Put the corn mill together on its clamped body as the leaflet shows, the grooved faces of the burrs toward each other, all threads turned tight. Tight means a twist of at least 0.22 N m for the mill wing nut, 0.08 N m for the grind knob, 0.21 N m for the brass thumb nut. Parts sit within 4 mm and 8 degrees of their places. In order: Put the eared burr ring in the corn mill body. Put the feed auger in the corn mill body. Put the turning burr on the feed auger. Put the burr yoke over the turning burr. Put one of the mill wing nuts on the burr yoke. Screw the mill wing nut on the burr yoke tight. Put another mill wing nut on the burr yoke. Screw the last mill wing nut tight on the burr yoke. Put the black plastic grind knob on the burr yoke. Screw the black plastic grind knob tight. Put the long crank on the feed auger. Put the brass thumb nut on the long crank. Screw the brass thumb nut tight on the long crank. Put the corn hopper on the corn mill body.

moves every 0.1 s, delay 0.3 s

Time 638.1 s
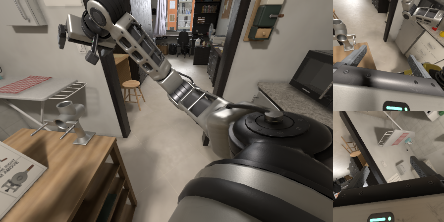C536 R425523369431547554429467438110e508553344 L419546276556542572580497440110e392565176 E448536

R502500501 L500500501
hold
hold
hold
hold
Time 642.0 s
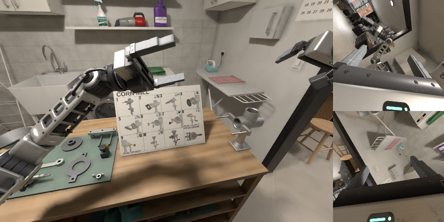C532 R595525349521547586414467539110e607554262 L500511329593464497466419452110e402573295 E514532

L446501561443502466500
L442517563447499466500
L437532563453490472500
L432543561460481482500e486498486
L427551553465475491500e485495487
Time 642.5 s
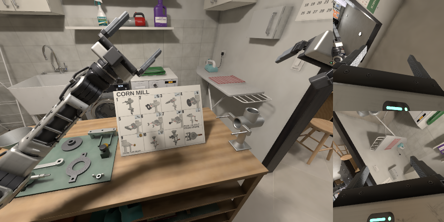C532 R595525349521547586414467539110e607554262 L475503359563440550423446533110e398577288 E514532

L425558543467474497500e485494487
L426561530467475499500e485492488
L430560517468477499500e486491489
L435559506469479499500e487491490
L441556497470481500500e488490491
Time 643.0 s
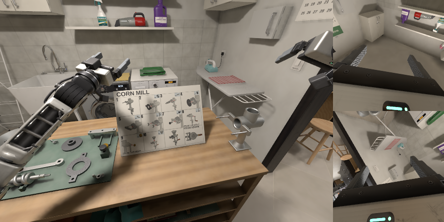C532 R595525349521547586414467539110e607554262 L438529386522480596403490520110e390575281 E514532

L447551489471483500500e489490492
L454544482473485500500e490491492
L460538479476487500500e491491493
L467532478478490500500e493492494
L473527478481491500500e494493496
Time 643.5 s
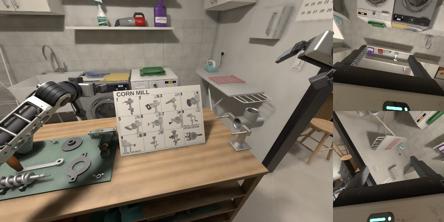C532 R595525349521547586414467539110e607554262 L406558386488534593401494489110e383570275 E514532

L478521479484492500500e495494496
L483516482487494500500e496495497
L488511486490496500500
L492508490493497500500
L496504495496499500500
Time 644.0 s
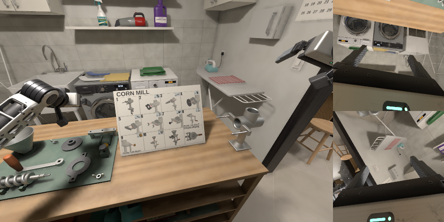C532 R595525349521547586414467539110e607554262 L391573374474563573404488476110e380566273 E514532

L499501498
hold
hold
L500500500
hold
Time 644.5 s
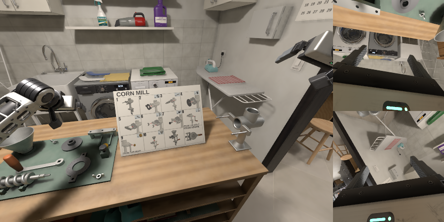C532 R595525349521547586414467539110e607554262 L388576371472570566404486474110e380565272 E514532

L501502498499500499500
L504506492497500498500
L507512483495500497500
L512520472492501496500
L516526463489502494500
L519530456487502493500
L520532452486502492497
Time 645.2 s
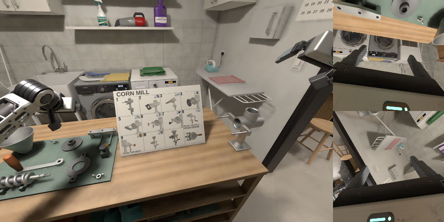C532 R595525349521547586414467539110e607554262 L390579365474574562404488475110e379567268 E514532

L521534450485502491500
L520535453485502492496
L516536462487501493500
L511536475491501495500
L506530488495501497500
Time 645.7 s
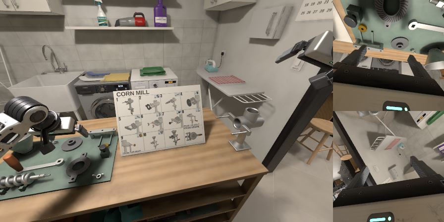C532 R595525349521547586414467539110e607554262 L400595341488589544402496481110e380576256 E514532

L502521497
L500511500
hold
hold
hold
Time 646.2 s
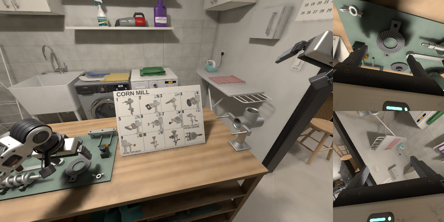C532 R595525349521547586414467539110e607554262 L404610332494594533402500482106e383581250 E514532

hold
L499506502500499500500
L497513504
L497517504500499500500
L498517504
L499517503
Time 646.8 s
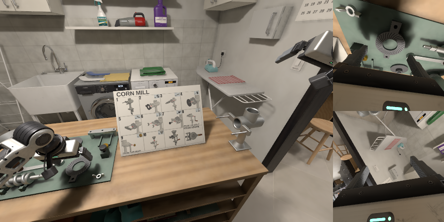C532 R595525349521547586414467539110e607554262 L404613333494594533402500481106e383581250 E514532

L500515503
L500509502
L500503500
hold
L500500500
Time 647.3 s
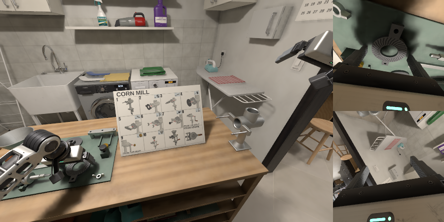C532 R595525349521547586414467539110e607554262 L403621335494594533402500481106e385583249 E514532

L500500500501500500460
L500500500500500500460
L500500500500500500460
L500500500500500500490
L500500500500500500490
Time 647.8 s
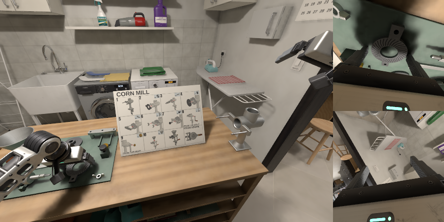C532 R595525349521547586414467539110e607554262 L403621335494594534402500481091e385583249 E514532

L500500500500500500490
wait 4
L500490500
L500479500
L503465502
L510458502501500499500
L527459505504501494500
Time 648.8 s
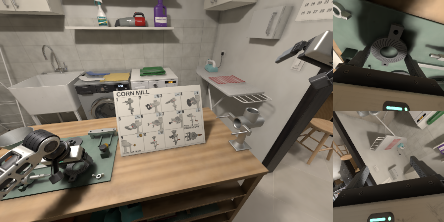C532 R595525349521547586414467539110e607554262 L403617335494594534402500481091e384582250 E514532

L545464508507503488500
L556469510509504484500
L560472511509504483500
L562474511509503483500
L562474511508503483500
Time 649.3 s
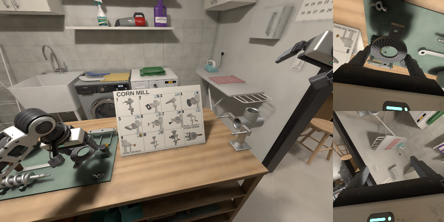C532 R595525349521547586414467539110e607554262 L420598338508591542402516485091e385582259 E514532

L563475511508503482500
L564477511508503481500
L565480511508503481500
L565483511508503481500
L566487511507502480500
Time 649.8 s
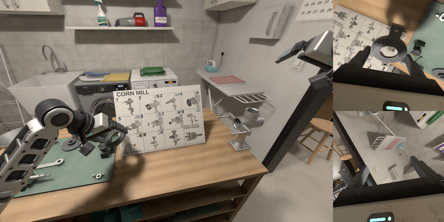C532 R595525349521547586414467539110e607554262 L453585344537576553412547494091e397589272 E514532

L566491511506501478500
L566496511505501478500
L565500510503501478500
L565504509502501477500
L564508509501501476500
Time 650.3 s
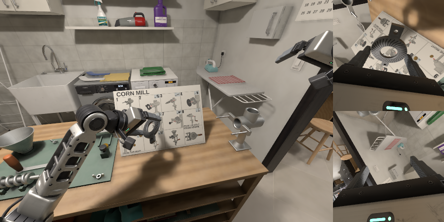C532 R595525349521547586414467539110e607554262 L487579350563552558434575504091e418599276 E514532

L563510509499502476500
L563511509498502476500
L563511508497503476500
L561511508496503477500
L555508508496503481500
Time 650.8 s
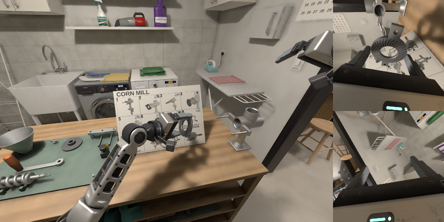C532 R595525349521547586414467539110e607554262 L521583355580521556471596505091e442606271 E514532

L549506507497502487500
L537503506
L526502504
L514501502
hold
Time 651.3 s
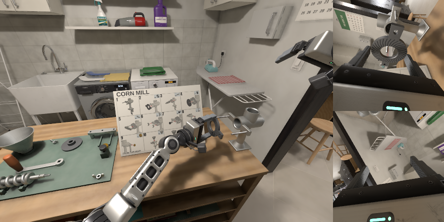C532 R595525349521547586414467539110e607554262 L548587359586501552500600500091e457602276 E514532

L500500499500500499500
hold
hold
hold
L502500501
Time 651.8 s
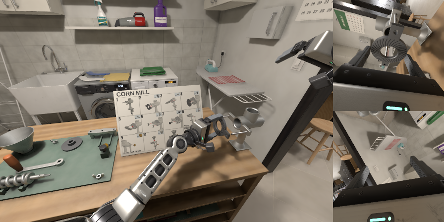C532 R595525349521547586414467539110e607554262 L552587359586500552500600500091e460601276 E514532

L505500501
L506499501
L506499501
L506499501
L506499500
L505499500
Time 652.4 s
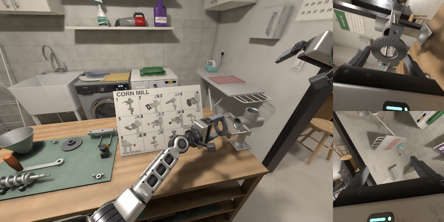C532 R595525349521547586414467539110e607554262 L554587360586500552500600500091e461600277 E514532

L505499501
L506499501
L506499501
L506499501
L505499501
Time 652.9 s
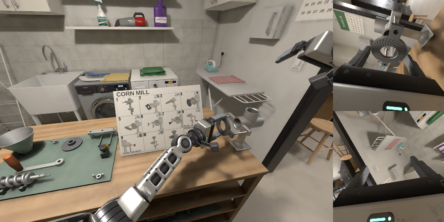C532 R595525349521547586414467539110e607554262 L557587360586500552500600500091e463599278 E514532

L505499501
L506500501
L506500501
L506499500
L505499501
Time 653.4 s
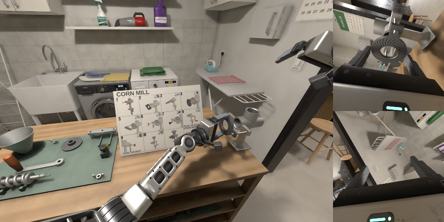C532 R595525349521547586414467539110e607554262 L560587361586500552500600500091e465598280 E514532

L506499501
L505499501
L505500501
L506499501
L506499501
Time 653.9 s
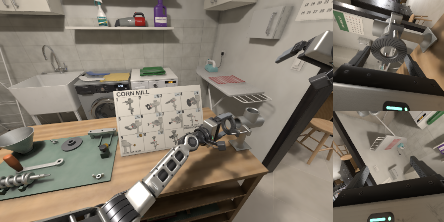C532 R595525349521547586414467539110e607554262 L563587362586500552500600500091e467596281 E514532

L506499501
L505499501
L505499501
L506499501
L506499501
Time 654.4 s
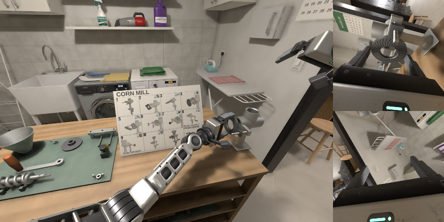C532 R595525349521547586414467539110e607554262 L566587362586500552500600500091e469594282 E514532

L505500500
L505500500
L506499501
L506499501
L506499501
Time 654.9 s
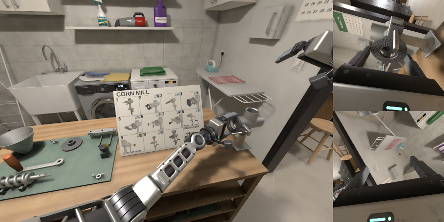C532 R595525349521547586414467539110e607554262 L569587363585500552500600500091e471593284 E514532

L505499501
L504500501
hold
hold
L501499500
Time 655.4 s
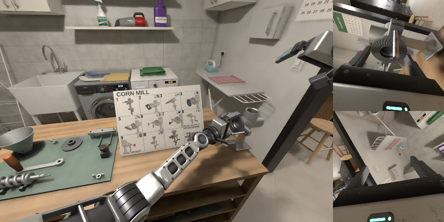C532 R595525349521547586414467539110e607554262 L572587364586500552500600500091e473591285 E514532

hold
hold
L501500500500500500515
hold
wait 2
L498501499
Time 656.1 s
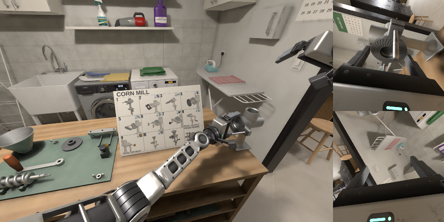C532 R595525349521547586414467539110e607554262 L572587364586500552500600500106e473590285 E514532

L493501498
L486500497
L480500497
L478500496
L481500496
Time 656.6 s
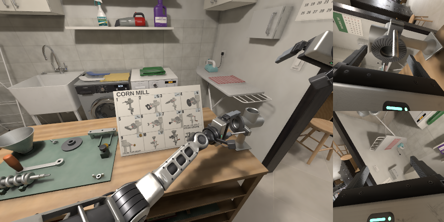C532 R595525349521547586414467539110e607554262 L569587363586500552500600500106e471593284 E514532

L487500497
hold
hold
hold
hold
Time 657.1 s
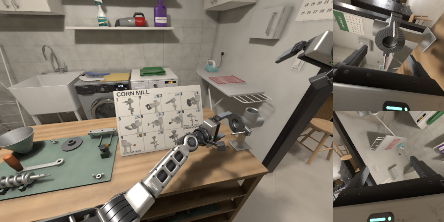C532 R595525349521547586414467539110e607554262 L561587361586500552500600500106e466597280 E514532

L490499498
L478499496500500500496
L464501493499501501500
L453502491499501503492
L444502488498502505500
L439502487497502507497
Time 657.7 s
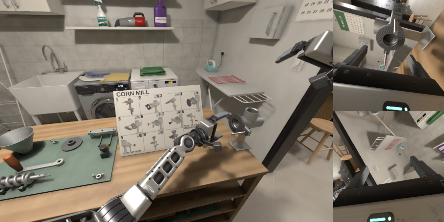C532 R595525349521547586414467539110e607554262 L555587360586500552500600500102e460601277 E514532

L437503486496502508500
L438503486495503507497
L438503486494503507500
L437503486494502506497
L437503486493502506500
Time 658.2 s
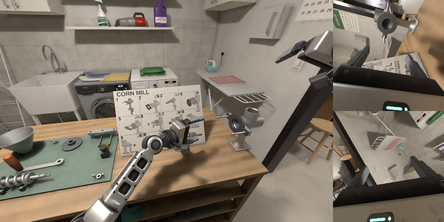C532 R595525349521547586414467539110e607554262 L524588353586513549488599494092e437606270 E514532

L437503486492501506496e454489485
L437502486491501505500e457487483
L437503486489500504497
L437503486488500504500
L437503486487499503497
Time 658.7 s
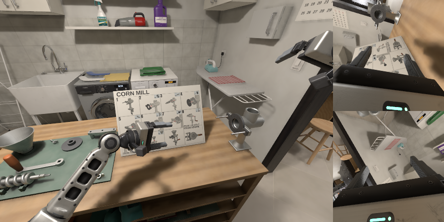C532 R595525349521547586414467539110e607554262 L491590346585529544477596482085e411602262 E514532

L437502486486498503500
L436502486485497503496
L436502486484496502500
L436503487482494501497
L436503487481493502500
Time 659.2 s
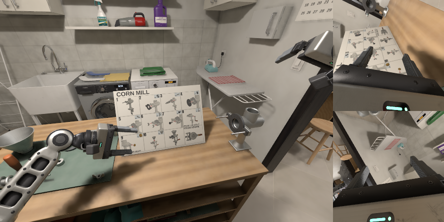C532 R595525349521547586414467539110e607554262 L458591338582543537472587461075e392591252 E514532

L435503486481492502497
L435503486481491501500
L435503486480490501497
L435502486479489502500
L435502486479489502496
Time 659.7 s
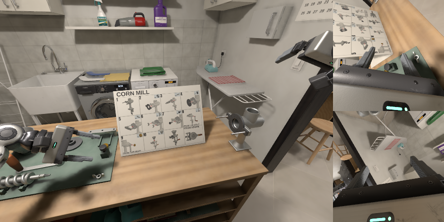C532 R595525349521547586414467539110e607554262 L424593330576557530476569432069e383581244 E514532

L435503486480488502500
L435503485480487503497
L435502485480486503500e487472507
L435502485481486504497e486465509
L435503486482486504500e488464514
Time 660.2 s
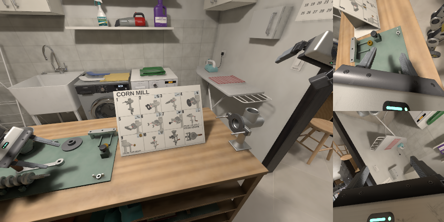C532 R595525349521547586414467539110e607554262 L390594323569569522491539408059e376570245 E514532

L438504487483486505500e491467521
L449509489486488505500
L462515491489491504500
L479520495494494502500
L493521498498497502497
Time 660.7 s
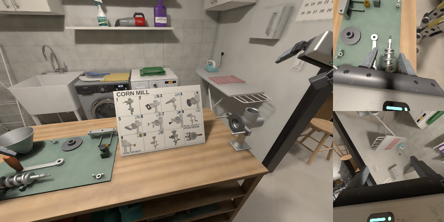C532 R595525349521547586414467539110e607554262 L357595316560579514513507401056e370553253 E514532

L500514500
L500505500
L499501500500500500500
hold
hold
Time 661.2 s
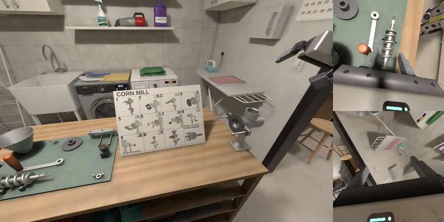C532 R595525349521547586414467539110e607554262 L351603314556582511519500402053e371552257 E514532

hold
L503508501
L506517501
L507523501
L507523501
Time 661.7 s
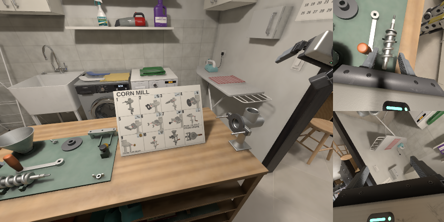C532 R595525349521547586414467539110e607554262 L351605314556582511519500402053e371552257 E514532

L507520502500501500500
L505517502
L503510501
hold
hold
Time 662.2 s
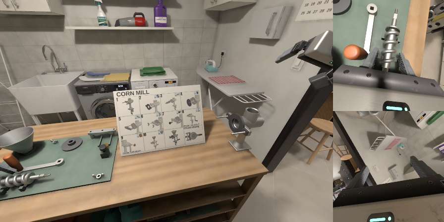C532 R595525349521547586414467539110e607554262 L354616315557582511518500402053e372557257 E514532

hold
L500500500500500500460
L500500500500500500460
L500500500500500500460
hold
hold
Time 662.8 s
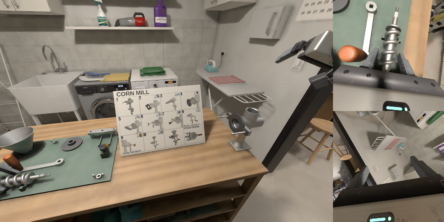C532 R595525349521547586414467539110e607554262 L355617314557582511518500402040e372557257 E514532

hold
L500490500
L501478501e496488493
L506464503501500500500
L514457504503501500500
L531466507506500500500
L547480511508499500500
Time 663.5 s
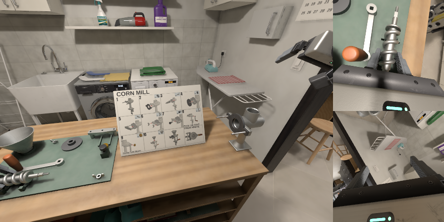C532 R595525349521547586414467539110e607554262 L355611315556582511519500402040e371554254 E514532

L557489514510499500500
L562491517511499500500
L564492518511499500500e507516484
L564493517511499501500
L565493517510499501500
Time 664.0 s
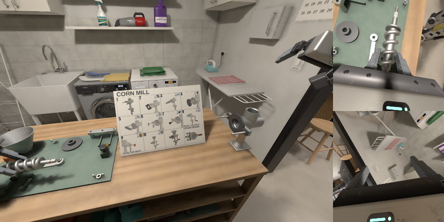C532 R595525349521547586414467539110e607554262 L376599320554582521519513403040e373564240 E514532

L565492517510499500500
L565492517511498500500
L564493517511498500500
L564493517510498501500e495491520
L563492517509498501500
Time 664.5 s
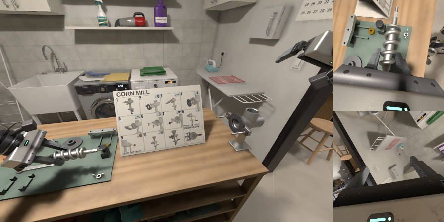C532 R595525349521547586414467539110e607554262 L410596329550578537521531407040e375568238 E514532

L551493513506499500500
L533494508
L522496505
L520497505500501499500
L520497505499501499500
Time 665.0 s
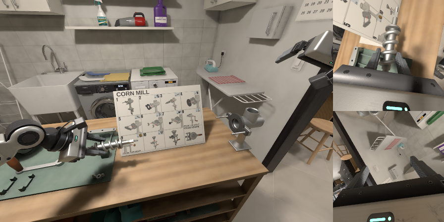C532 R595525349521547586414467539110e607554262 L440594336546574549523543413040e372561252 E514532

L520497505499501499500e500475525
L519497505499501499500e502484522
L518496505499501499500e507507518
L519497505499501499500
L520497505499501499500
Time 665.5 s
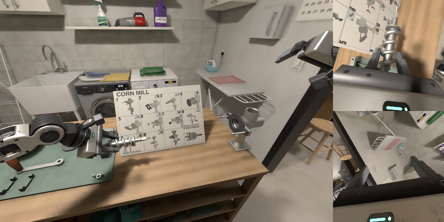C532 R595525349521547586414467539110e607554262 L450593338548574547522541412040e372550264 E514532

L520497505498501499500e518534515
L520497504498501498500
L522497504
L534496507497501498500
L552495510495502498500
